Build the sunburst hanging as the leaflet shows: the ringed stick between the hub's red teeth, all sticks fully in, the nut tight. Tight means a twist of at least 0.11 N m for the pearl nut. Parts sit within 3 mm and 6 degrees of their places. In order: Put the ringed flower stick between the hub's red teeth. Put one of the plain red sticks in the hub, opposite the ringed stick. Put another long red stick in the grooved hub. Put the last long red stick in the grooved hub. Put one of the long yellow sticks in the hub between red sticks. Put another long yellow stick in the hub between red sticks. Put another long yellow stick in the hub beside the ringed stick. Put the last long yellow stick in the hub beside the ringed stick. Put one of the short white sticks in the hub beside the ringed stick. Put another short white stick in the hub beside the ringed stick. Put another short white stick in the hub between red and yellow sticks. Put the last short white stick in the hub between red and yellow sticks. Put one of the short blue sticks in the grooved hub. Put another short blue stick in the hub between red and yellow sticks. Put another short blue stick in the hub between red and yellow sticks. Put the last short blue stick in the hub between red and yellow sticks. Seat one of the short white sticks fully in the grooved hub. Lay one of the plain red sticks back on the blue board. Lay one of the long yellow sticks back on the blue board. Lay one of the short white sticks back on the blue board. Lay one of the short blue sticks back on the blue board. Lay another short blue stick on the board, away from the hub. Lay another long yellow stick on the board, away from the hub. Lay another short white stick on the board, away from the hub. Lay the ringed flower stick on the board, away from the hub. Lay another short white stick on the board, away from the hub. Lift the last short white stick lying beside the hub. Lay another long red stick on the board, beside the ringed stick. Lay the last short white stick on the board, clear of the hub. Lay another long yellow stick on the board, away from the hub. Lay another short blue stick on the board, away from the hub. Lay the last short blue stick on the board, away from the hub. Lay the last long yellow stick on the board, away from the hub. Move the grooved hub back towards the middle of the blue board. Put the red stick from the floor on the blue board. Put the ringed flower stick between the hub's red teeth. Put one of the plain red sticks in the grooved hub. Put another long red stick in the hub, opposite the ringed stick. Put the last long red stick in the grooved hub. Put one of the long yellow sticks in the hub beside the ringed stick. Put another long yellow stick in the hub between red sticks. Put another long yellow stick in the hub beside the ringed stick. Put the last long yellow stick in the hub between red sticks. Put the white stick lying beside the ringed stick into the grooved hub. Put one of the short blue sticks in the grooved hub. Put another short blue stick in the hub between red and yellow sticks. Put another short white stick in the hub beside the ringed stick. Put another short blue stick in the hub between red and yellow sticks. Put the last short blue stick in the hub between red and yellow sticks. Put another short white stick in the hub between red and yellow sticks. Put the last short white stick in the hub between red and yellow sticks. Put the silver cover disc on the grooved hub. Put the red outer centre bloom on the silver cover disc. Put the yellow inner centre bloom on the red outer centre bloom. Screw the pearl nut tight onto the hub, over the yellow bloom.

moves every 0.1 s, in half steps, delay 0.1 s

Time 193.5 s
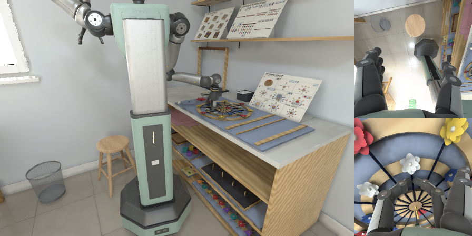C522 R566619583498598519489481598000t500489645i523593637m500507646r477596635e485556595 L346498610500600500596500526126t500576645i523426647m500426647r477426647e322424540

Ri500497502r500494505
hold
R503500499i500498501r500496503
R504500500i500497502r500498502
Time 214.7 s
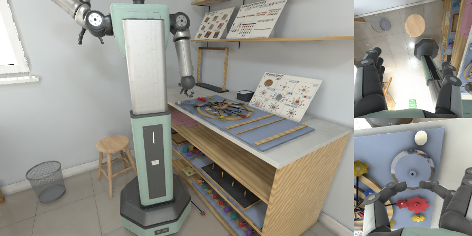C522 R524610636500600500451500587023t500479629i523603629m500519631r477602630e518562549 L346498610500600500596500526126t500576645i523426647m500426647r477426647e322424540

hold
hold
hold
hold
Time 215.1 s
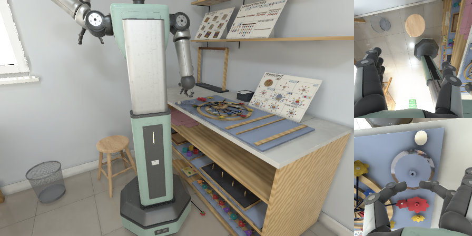C522 R524610636500600500451500587023t500479629i523603629m500519631r477602630e518562549 L346498610500600500596500526126t500576645i523426647m500426647r477426647e322424540

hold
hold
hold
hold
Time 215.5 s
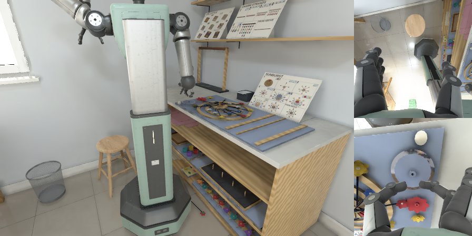C522 R524610636500600500451500587023t500479629i523603629m500519631r477602630e518562549 L346498610500600500596500526126t500576645i523426647m500426647r477426647e322424540

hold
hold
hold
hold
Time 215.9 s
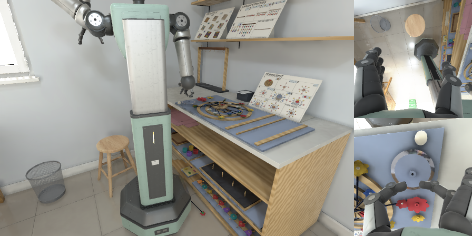C522 R524610636500600500451500587023t500479629i523603629m500519631r477602630e518562549 L346498610500600500596500526126t500576645i523426647m500426647r477426647e322424540

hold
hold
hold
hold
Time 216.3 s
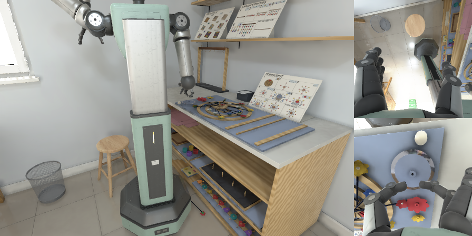C522 R524610636500600500451500587023t500479629i523603629m500519631r477602630e518562549 L346498610500600500596500526126t500576645i523426647m500426647r477426647e322424540

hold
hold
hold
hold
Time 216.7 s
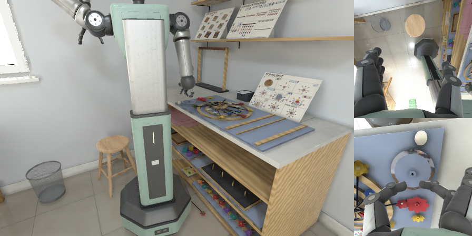C522 R524610636500600500451500587023t500479629i523603629m500519631r477602630e518562549 L346498610500600500596500526126t500576645i523426647m500426647r477426647e322424540

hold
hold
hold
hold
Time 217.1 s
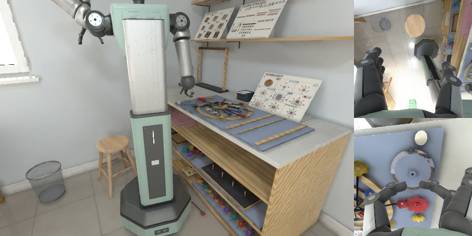C522 R524610636500600500451500587023t500479629i523603629m500519631r477602630e518562549 L346498610500600500596500526126t500576645i523426647m500426647r477426647e322424540

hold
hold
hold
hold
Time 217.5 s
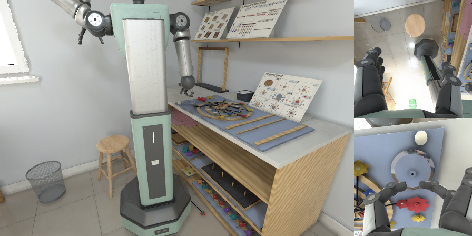C522 R524610636500600500451500587023t500479629i523603629m500519631r477602630e518562549 L346498610500600500596500526126t500576645i523426647m500426647r477426647e322424540

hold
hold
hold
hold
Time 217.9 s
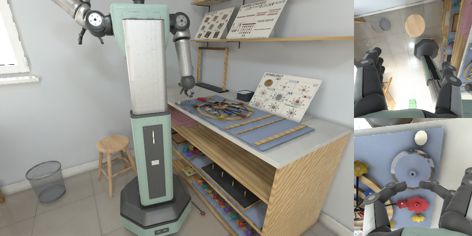C522 R524610636500600500451500587023t500479629i523603629m500519631r477602630e518562549 L346498610500600500596500526126t500576645i523426647m500426647r477426647e322424540

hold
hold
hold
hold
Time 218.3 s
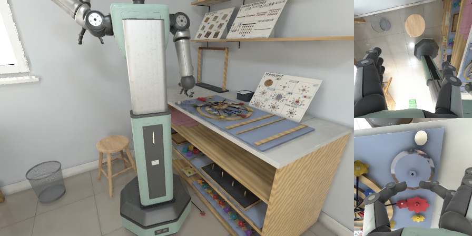C522 R524610636500600500451500587023t500479629i523603629m500519631r477602630e518562549 L346498610500600500596500526126t500576645i523426647m500426647r477426647e322424540

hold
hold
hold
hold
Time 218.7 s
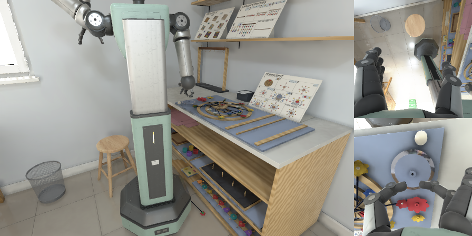C522 R524610636500600500451500587023t500479629i523603629m500519631r477602630e518562549 L346498610500600500596500526126t500576645i523426647m500426647r477426647e322424540

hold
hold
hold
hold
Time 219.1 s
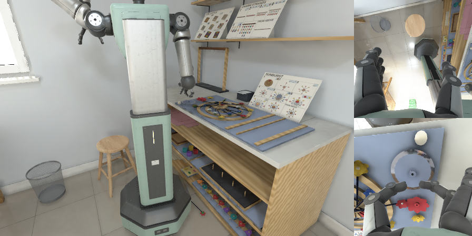C522 R524610636500600500451500587023t500479629i523603629m500519631r477602630e518562549 L346498610500600500596500526126t500576645i523426647m500426647r477426647e322424540

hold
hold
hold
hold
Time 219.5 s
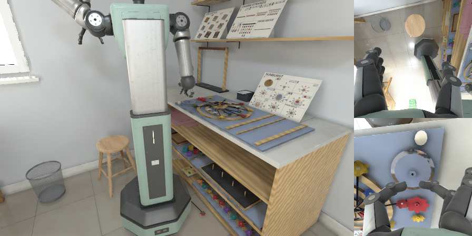C522 R524610636500600500451500587023t500479629i523603629m500519631r477602630e518562549 L346498610500600500596500526126t500576645i523426647m500426647r477426647e322424540

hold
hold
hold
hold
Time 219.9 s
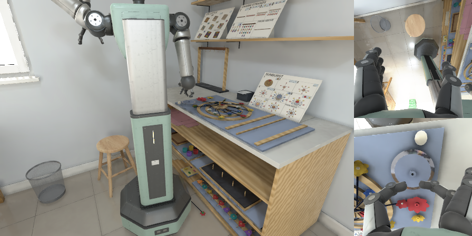C522 R524610636500600500451500587023t500479629i523603629m500519631r477602630e518562549 L346498610500600500596500526126t500576645i523426647m500426647r477426647e322424540

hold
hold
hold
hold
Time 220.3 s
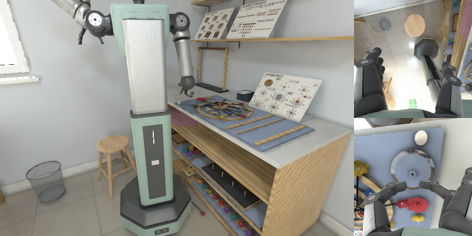C522 R524610636500600500451500587023t500479629i523603629m500519631r477602630e518562549 L346498610500600500596500526126t500576645i523426647m500426647r477426647e322424540

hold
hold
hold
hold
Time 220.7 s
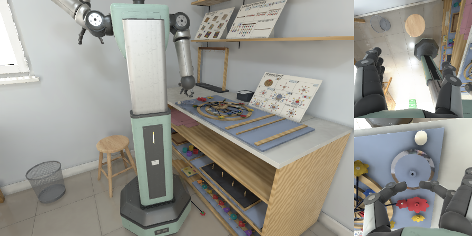C522 R524610636500600500451500587023t500479629i523603629m500519631r477602630e518562549 L346498610500600500596500526126t500576645i523426647m500426647r477426647e322424540

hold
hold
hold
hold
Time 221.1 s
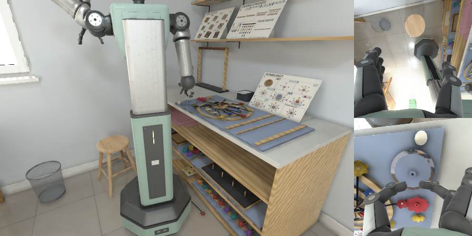C522 R524610636500600500451500587023t500479629i523603629m500519631r477602630e518562549 L346498610500600500596500526126t500576645i523426647m500426647r477426647e322424540

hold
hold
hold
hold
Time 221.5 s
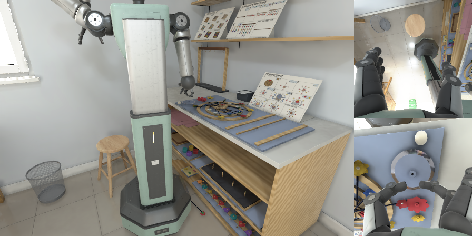C522 R524610636500600500451500587023t500479629i523603629m500519631r477602630e518562549 L346498610500600500596500526126t500576645i523426647m500426647r477426647e322424540

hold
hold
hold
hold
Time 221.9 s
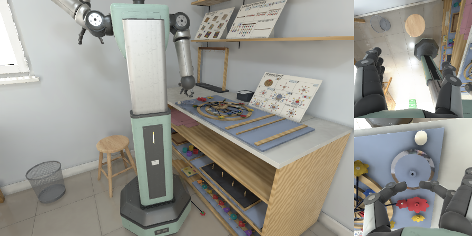C522 R524610636500600500451500587023t500479629i523603629m500519631r477602630e518562549 L346498610500600500596500526126t500576645i523426647m500426647r477426647e322424540

R503482499
R506464500499500502500
R514446503
R519436507
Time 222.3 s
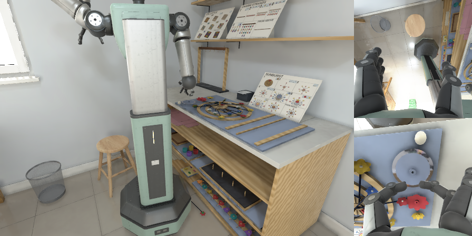C522 R525605636500600500451500587023t500479629i523603629m500519631r477602630e522561550 L346498610500600500596500526126t500576645i523426647m500426647r477426647e322424540

R521446508
R518466505
R514476503
R514474508e465508513
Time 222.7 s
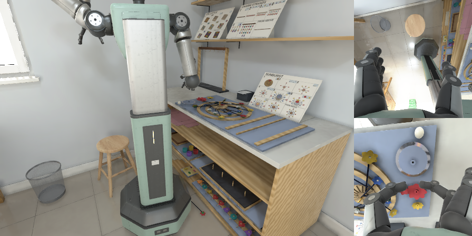C522 R529595638500600500451500587023t500479629i523603629m500519631r477602630e526561553 L346498610500600500596500526126t500576645i523426647m500426647r477426647e322424540

R515478506e402518516
R511486500e376516523
Re399508524
hold
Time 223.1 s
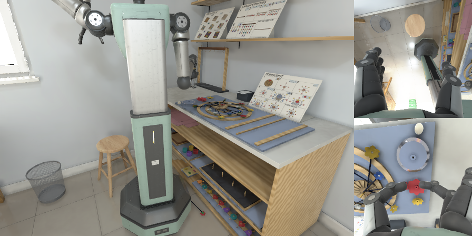C522 R532591639499600500451500587023t500479629i523603629m500519631r477602630e504564558 L346498610500600500596500526126t500576645i523426647m500426647r477426647e322424540

hold
hold
hold
hold
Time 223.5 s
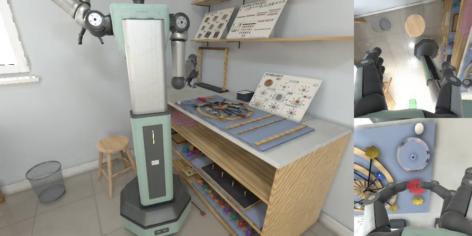C522 R532591638500600500451500587023t500479629i523603629m500519631r477602630e503564558 L346498610500600500596500526126t500576645i523426647m500426647r477426647e322424540

hold
hold
B499500495
B497499485
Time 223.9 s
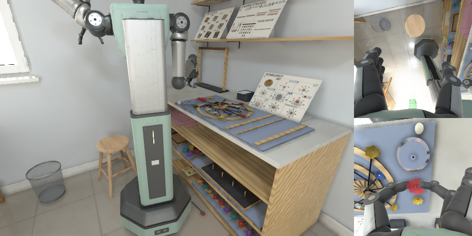C522 R532591638500600500452500588023t500479629i523603629m500519631r477602630e503564558 L346499610500600500597500526126t500576645i523426647m500426647r477426647e322424540

B495497474
B493496464
R505500497 B490496454
B488496444
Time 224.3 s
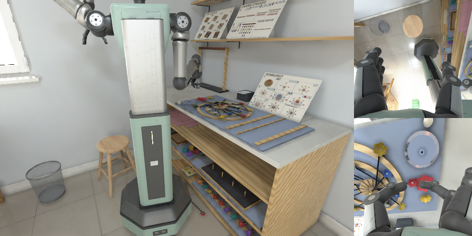C522 R542591629500600500459500591023t500479629i523603629m500519631r477602630e508564549 L355498617500600500598500518126t500576645i523426647m500426647r477426647e326424551

B487495437
B486494432
B485494427
B484494423
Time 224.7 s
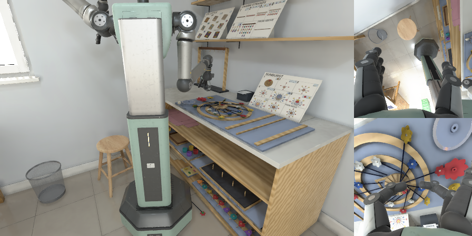C522 R563591604500600500478500598023t500479629i523603629m500519631r477602630e514564532 L377498629500600500600500498126t500576645i523426647m500426647r477426647e336424571

B484494422
B484494421
B485494424
B485494427
